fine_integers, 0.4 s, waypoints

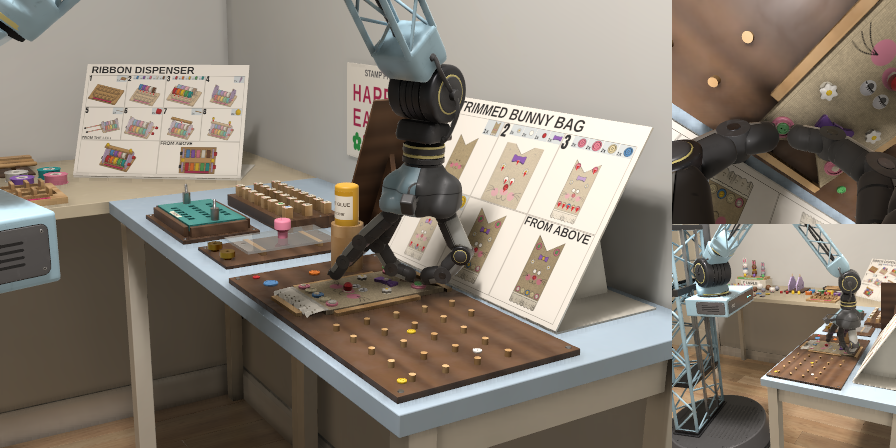R 695 -168 20, -1 3 -100, -47 88 3, 6, tips 0 -17 158, 30 117 163, 0 13 160, -30 120 161. Base. Camera -202 -1001 426, 64 72 -26, 75 -66 0
69501,-16839,1962,-7643,30451,437,642,0,-1657,15773,3034,11723,16299,0,1315,15992,-3035,11979,16143,0,0,0

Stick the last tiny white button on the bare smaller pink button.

68626,-15327,2330,-7666,30546,924,1244,0,-1921,15768,3034,12455,15747,0,1660,16017,-3034,12385,15737,-19,-2,1
